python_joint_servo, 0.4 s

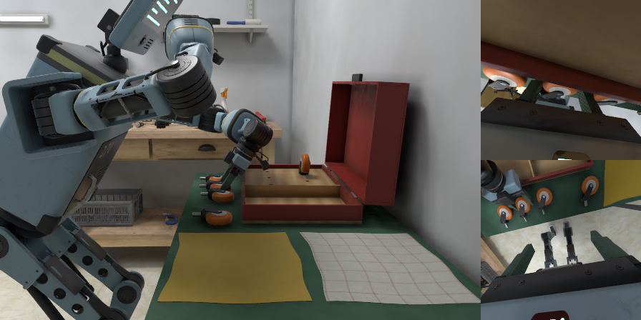R joints 131 25 -59 119 -64 115 -78, 351 -99 1073, 0 0 -100, 0 -100 0, 110. L joints 109 17 -87 82 110 -100 72, 435 49 817, -55 -4 -83, 7 -100 0, 63. Torso joints 343. Base. Camera 471 -1185 1150, 2 98 -19, 100 -2 0
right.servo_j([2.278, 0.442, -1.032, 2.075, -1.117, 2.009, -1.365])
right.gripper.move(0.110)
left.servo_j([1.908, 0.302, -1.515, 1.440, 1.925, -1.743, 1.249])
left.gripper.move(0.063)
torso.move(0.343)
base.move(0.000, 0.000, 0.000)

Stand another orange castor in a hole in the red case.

left.servo_j([1.996, 0.311, -1.493, 1.472, 1.944, -1.759, 1.282])
left.gripper.move(0.052)
